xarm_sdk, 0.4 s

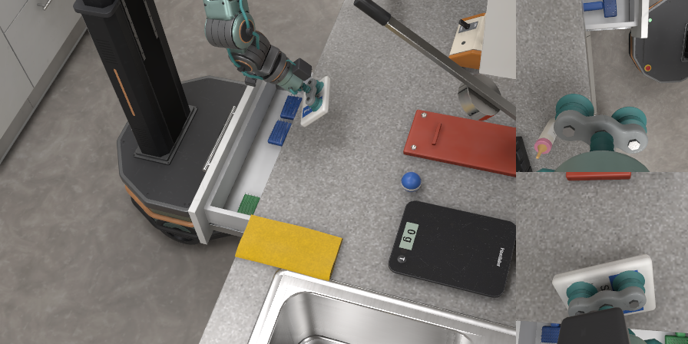R 588 -328 102, 66 14 -74, 26 -97 4, 0. L 484 -42 254, -1 -4 -100, -95 31 -1, 40. Camera 1029 -1354 1407, -31 50 -81, 93 34 -14
right.set_servo_cartesian([587.9, -327.7, 102.1, 177.0, -42.1, 16.9])
right.set_gripper_position(0)
left.set_servo_cartesian([483.9, -41.9, 254.2, -179.5, -2.5, -108.1])
left.set_gripper_position(850)

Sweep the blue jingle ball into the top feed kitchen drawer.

right.set_servo_cartesian([679.4, -369.9, 112.0, 176.2, -47.0, 9.5])
left.set_servo_cartesian([484.9, -42.7, 253.5, -179.6, -2.5, -108.1])
